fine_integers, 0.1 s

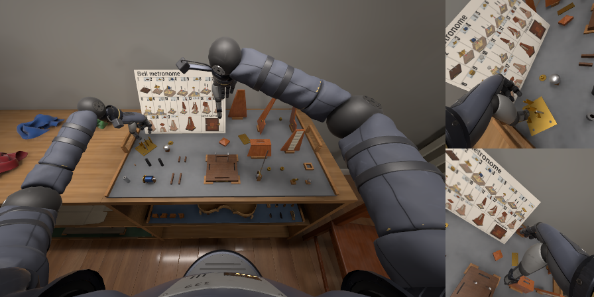R 607 11 1084, 0 0 -100, 100 0 0, 96, tips 15 -12 123, 21 106 124, 4 106 125, -13 107 122, -28 104 102. L 634 361 908, 0 0 -100, -80 60 0, 21, tips 15 -21 125, 15 -72 126, 6 -44 74, -10 -40 66, -21 -39 60. Base. Head 0 50. Camera 127 0 1411, 64 0 -77, 0 -100 0
60675,1140,108387,22212,22214,-4,9600,1494,-1204,12306,2111,10564,12424,395,10632,12533,-1255,10667,12163,-2815,10435,10223,63392,36078,90785,-13945,28081,34,2150,1522,-2114,12466,1543,-7166,12565,625,-4361,7418,-983,-4004,6634,-2070,-3894,5977,0,0,0,16,8733

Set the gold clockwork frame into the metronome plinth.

60704,1130,108369,22215,22215,-4,9600,1492,-1200,12307,2113,10562,12425,393,10631,12533,-1256,10666,12164,-2816,10434,10224,63415,36090,89768,-13967,28068,30,2165,1524,-2115,12470,1532,-7189,12567,621,-4359,7452,-992,-4000,6643,-2083,-3902,6002,-8,0,4,38,8723
